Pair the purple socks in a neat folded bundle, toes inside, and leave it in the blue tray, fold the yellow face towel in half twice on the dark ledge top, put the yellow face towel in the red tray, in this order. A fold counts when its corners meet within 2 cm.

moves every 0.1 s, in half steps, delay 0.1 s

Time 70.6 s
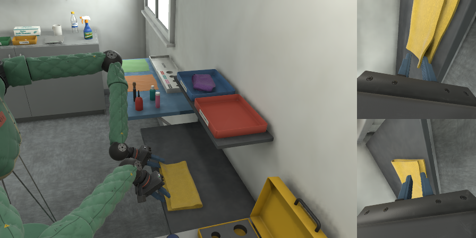C532 R495732463562578512424563485021e417660342 L487736520586548517453588491025e412647617

Re506502506 L472490495493500533500e494480509
L480484497495500526500e496480507
L486488497496500518500e499494501
L492492500e500500500
Le503502494
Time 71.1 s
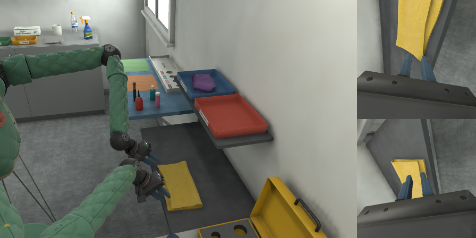C532 R495732463562578512424563485021e417659342 L481734519571569514433573487022e410641620

hold
hold
R500492497500490500500 L503494491499500504504
R501490493500480500500 L508492483496500510513
R505490486500470500500 L515488470493500513500
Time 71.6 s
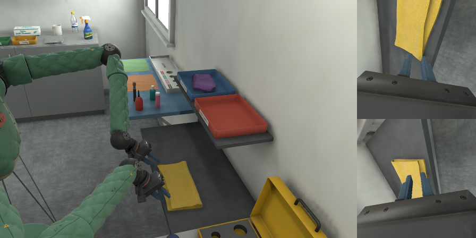C532 R495732463561578514424563483021e416659341 L481734518570570514431571487022e411640619

R508490486499464501500 L519486463493502516510
R510488484499460501500e480478480 L522488457493502518500
R510488487499460501500 L525492454492502520508
R510486487497460500500 L528496454492502520500e521506456
R511490489499460501500 L526498456492504520509
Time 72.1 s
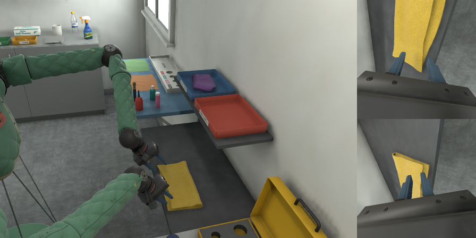C532 R498730459553579531433562459021e409654335 L487732508558581509421559483052e414639613

R513490490500460500500 L528498454492502523500
R514490491500460500503 L526500453492502523508
R514494494499460501500 L526500456492502520500
R514494497499460501505 L526502456490502521507
R514494500497460500500 L526504456490502521500e521534445
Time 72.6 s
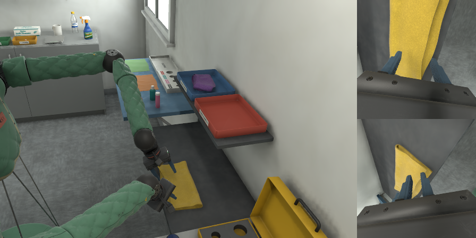C532 R502729456538579547451561437021e406652333 L495733496541591502411541482069e418642603

R516496501497460500503e520496514 L526504456492504520500e519534440
R517496500499460501500e529510525 L525508454492502520500e520540436
R517500500499460501500e531522528 L525512452492502523500
R518496501499460501500e536518532 L525510452492502520500
R517498503499460501504e541514538 L522514454492502520500
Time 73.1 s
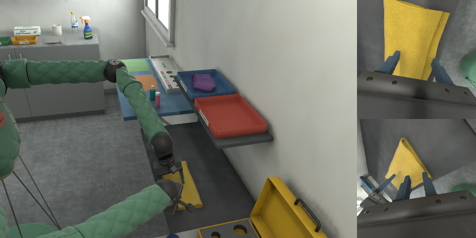C532 R507729456518580557476559423029e411652336 L502736483521597494404520481076e422650589

R518496504499460499500 L519512460492502517500
R518496504499462499500 L517508466493502516500
R513496501499468501500 L511504474496502510500
R509498503499476501500 L505506483496500507500
L501500493
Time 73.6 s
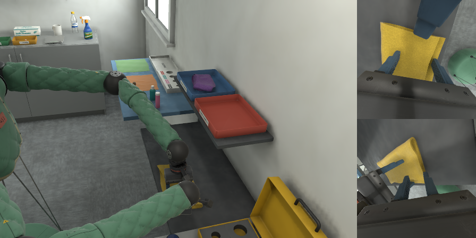C532 R512729456498581559503559419033e419655343 L508739473506599488402504482076e425659576

R499496501499496499500
hold
R499496501500500500500
hold
hold
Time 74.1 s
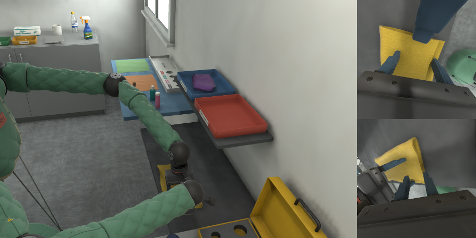C532 R513729456494581558508558419033e420655345 L508740472504599487402502482076e425660574

hold
L497496500
L499494499
L499494499
hold
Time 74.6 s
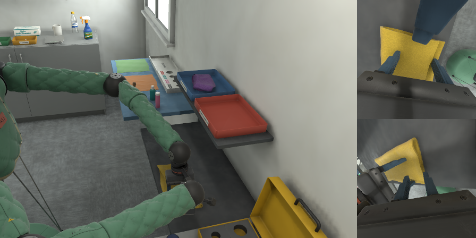C532 R513729456494581558508558419033e420655345 L509740471504599487402502482076e425660574

hold
L489504500
L482510499503502500500
L484514499
L494512500500500500490e501516476
R497496500 L500508503
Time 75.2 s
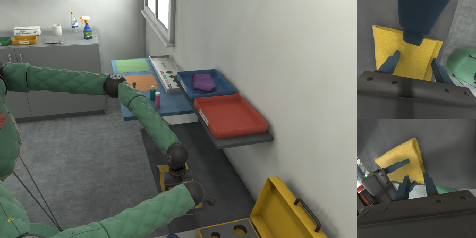C532 R513729456494581558508558419033e420655345 L506742471504599488402502483076e425660574

L507502504501500499490
L510500504501500499490
L510498504500500497490
L509500503499500499490
L509500503500500500490
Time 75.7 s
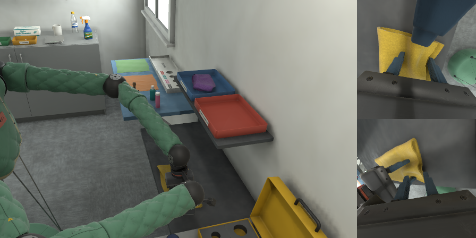C532 R513729456494581558508558419033e420655345 L509743472505599488402503482056e425660573

hold
L499498501501500499497
hold
L497500500
L497500500499500501513
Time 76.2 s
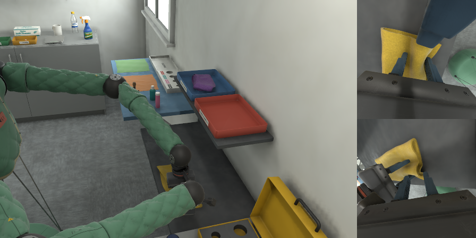C532 R513729456494581558508558419033e420655345 L510743472506599489402504482043e425661572

L492500500
L486502497497500500524
L483502497
L484502499499500501511
L483502497
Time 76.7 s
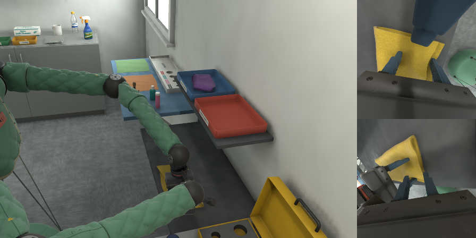C532 R513729456494581558508558419033e420655345 L508743471506599487402503482076e425661573

L484502499
L487502499
hold
L494500500499500504500
L497500500497500509490
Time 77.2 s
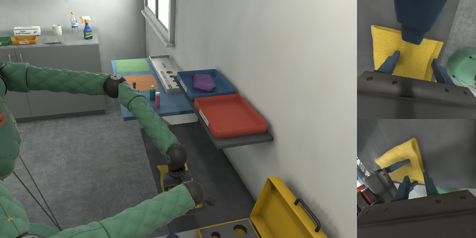C532 R513729456494581558508558419033e420655345 L506743471505599487402502482077e424661574

L501500501
L506500503500500503490
L509500503500500503490
L510500504500500503490
L510500504499500501490e502512469
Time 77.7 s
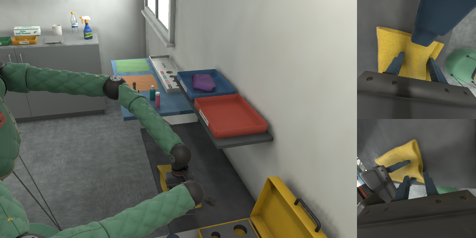C532 R513729456494581558508558419033e420655345 L508743471501599487402499482057e424662572

L509500503499500501490
L504500501499500501497
hold
hold
R492508509506502500496
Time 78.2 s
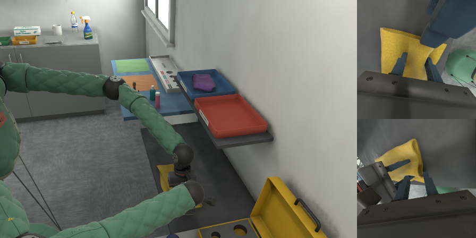C532 R513729456494581558508558419033e420655345 L510743472501599486402498482043e425662571

R485522516514502500491
R480530520520502503500
R482530524523502503500
R488522527521502501500
R492510526520502500500
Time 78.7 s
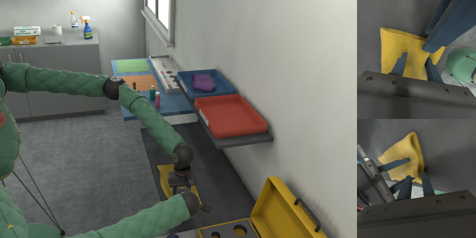C532 R509736460494572570506570429024e418661344 L510743472501599486402498482043e425662571

R495502523516500501500
R496498518511500500500
R499496513506500500500
R499496504503500500500
hold
